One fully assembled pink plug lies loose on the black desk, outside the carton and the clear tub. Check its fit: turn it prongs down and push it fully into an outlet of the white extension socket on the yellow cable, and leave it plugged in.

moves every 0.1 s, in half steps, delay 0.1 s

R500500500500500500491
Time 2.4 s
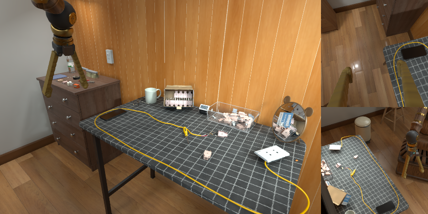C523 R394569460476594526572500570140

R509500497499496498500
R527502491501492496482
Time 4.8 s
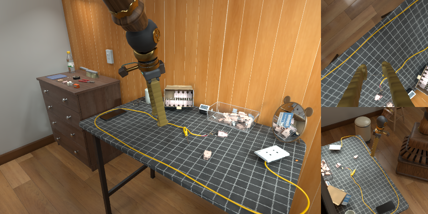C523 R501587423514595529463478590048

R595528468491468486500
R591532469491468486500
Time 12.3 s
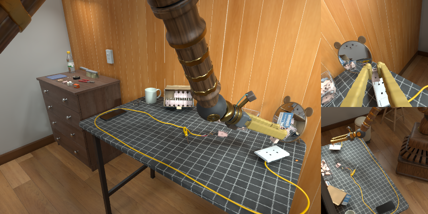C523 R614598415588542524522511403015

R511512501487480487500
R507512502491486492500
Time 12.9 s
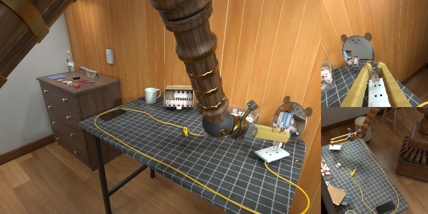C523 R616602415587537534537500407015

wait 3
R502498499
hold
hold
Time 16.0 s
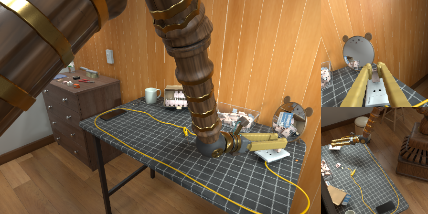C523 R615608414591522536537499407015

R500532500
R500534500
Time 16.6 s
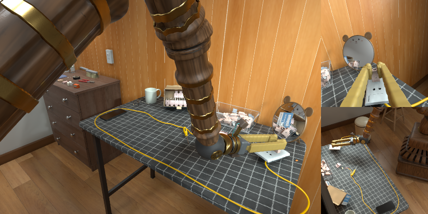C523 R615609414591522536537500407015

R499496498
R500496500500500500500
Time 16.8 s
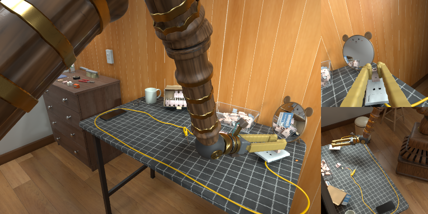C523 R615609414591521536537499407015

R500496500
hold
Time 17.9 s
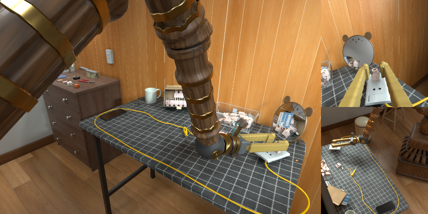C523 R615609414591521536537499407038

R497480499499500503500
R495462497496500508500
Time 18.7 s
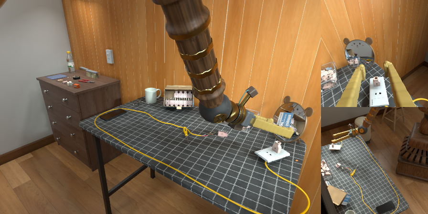C523 R609590412582547532537499407060

R473454490491500522500
R471460491493500517500
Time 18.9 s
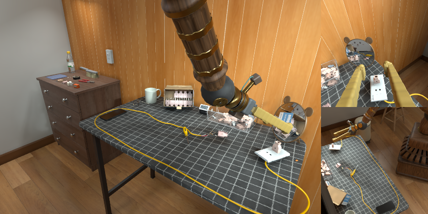C523 R607586411579553531537499407060

R476472491497500510500
R490486495
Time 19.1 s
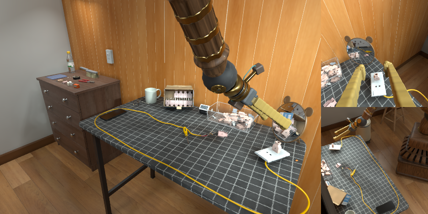C523 R604582410575559529537499407060

R499498498499500503500
hold
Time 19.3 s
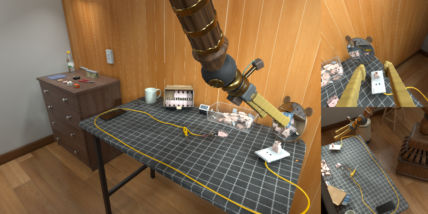C523 R602580409574560529537499407060

hold
hold
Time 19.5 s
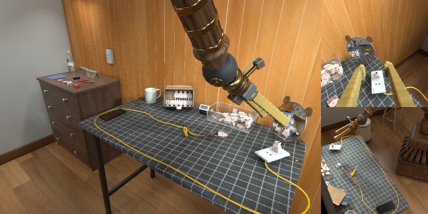C523 R602580409574561529537499407060

hold
hold
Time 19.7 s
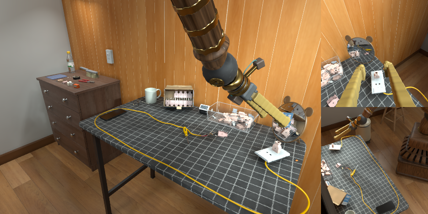C523 R602580409574561529537499407060

hold
hold
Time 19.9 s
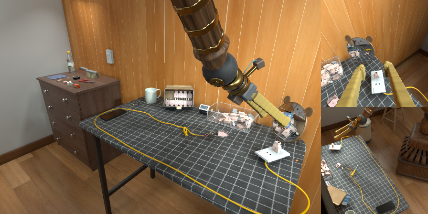C523 R602580409574561529537499407060

hold
hold
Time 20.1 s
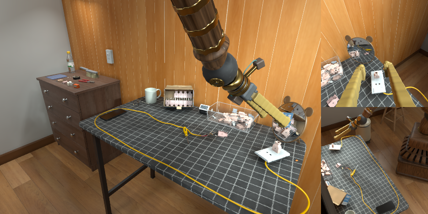C523 R602580409574561529537499407060

hold
hold
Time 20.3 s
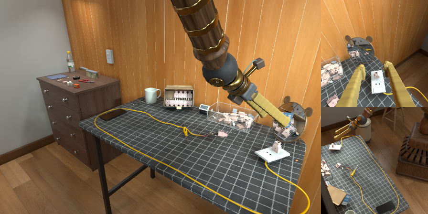C523 R602580409574561529537499407060

done
